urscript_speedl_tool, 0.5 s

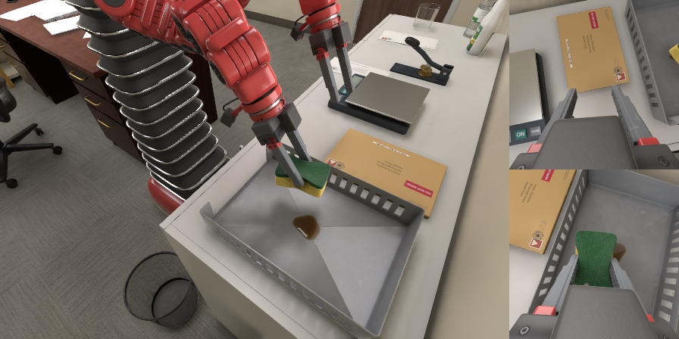R 82 379 328, 47 85 -22, -42 0 -91, 45. L 193 332 525, 36 86 -37, -69 -3 -72, 53. Camera 1335, -2 75 66, 100 2 0

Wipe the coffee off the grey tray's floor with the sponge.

speedl(in_tool([-0.025, 0.060, 0.071, -0.01, 0.00, 0.03]), a=5) # right
rq_move(115) # right
speedl(in_tool([-0.066, 0.193, 0.022, 0.08, -0.02, -0.18]), a=5) # left
rq_move(99) # left
